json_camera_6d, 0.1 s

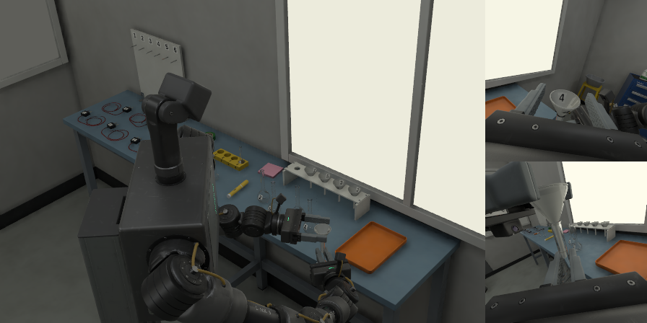R 240 275 1912, -15 -49 86, 99 -14 9, 13. L 239 199 1850, 98 10 -19, -21 54 -81, 74. Camera 1444, -7 -84 -54
{"right": {"position": [0.240, 0.275, 1.912], "rotation": [-0.074, -0.863, -0.500, 0.986, -0.138, 0.092], "gripper": 0.013}, "left": {"position": [0.239, 0.199, 1.850], "rotation": [-0.024, -0.835, -0.549, -0.210, 0.541, -0.814], "gripper": 0.074}}

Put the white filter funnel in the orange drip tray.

{"right": {"position": [0.240, 0.275, 1.912], "rotation": [-0.075, -0.863, -0.500, 0.986, -0.139, 0.091], "gripper": 0.008}, "left": {"position": [0.239, 0.199, 1.850], "rotation": [-0.030, -0.832, -0.555, -0.209, 0.548, -0.810], "gripper": 0.044}}
